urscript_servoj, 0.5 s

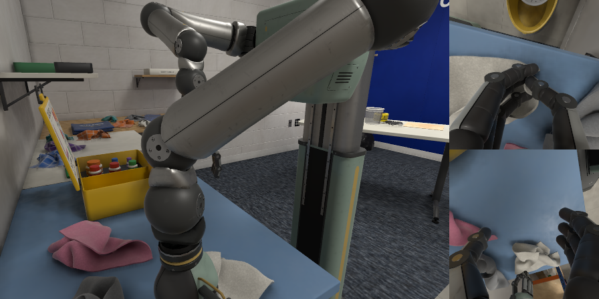R joints 101 12 -112 112 -68 3 27, 420 -17 165, 0 0 -100, -94 33 0, 100, tips 0 -59 145, 23 57 147, 0 59 147, -23 58 147. L joints 87 33 -125 74 -56 10 -36, 561 288 20, -8 -1 -100, 98 18 -8, 0, tips 0 11 145, 23 10 141, 0 -5 148, -23 9 142. Torso joints 771. Base. Camera 676 580 412, -49 -83 -28, -86 51 1
servoj([1.7629, 0.2165, -1.9494, 1.9521, -1.1871, 0.0493, 0.4798]) # right
rq_move(52) # right
set_thumb([0.000, -0.059, 0.145]) # right
set_index([0.023, 0.057, 0.147]) # right
set_middle([0.000, 0.059, 0.147]) # right
set_ring([-0.023, 0.058, 0.147]) # right
servoj([1.5209, 0.5729, -2.1848, 1.2967, -0.9855, 0.1787, -0.6227]) # left
rq_move(255) # left
set_thumb([0.000, 0.011, 0.145]) # left
set_index([0.023, 0.010, 0.141]) # left
set_middle([0.000, -0.005, 0.148]) # left
set_ring([-0.023, 0.009, 0.142]) # left
set_torso([0.771])
set_base([0.000, 0.000, 0.0000])

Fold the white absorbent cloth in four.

servoj([1.7619, 0.2426, -1.9480, 1.9762, -1.1696, 0.0264, 0.4684]) # right
rq_move(74) # right
set_thumb([0.000, -0.052, 0.145]) # right
set_index([0.023, 0.051, 0.147]) # right
set_middle([0.000, 0.053, 0.147]) # right
set_ring([-0.023, 0.052, 0.147]) # right
servoj([1.5372, 0.5839, -2.1788, 1.3245, -1.0010, 0.1734, -0.6136]) # left
set_thumb([0.000, -0.010, 0.133]) # left
set_middle([0.000, 0.012, 0.141]) # left
set_ring([-0.023, 0.010, 0.142]) # left
set_base([0.000, 0.000, -0.0001])
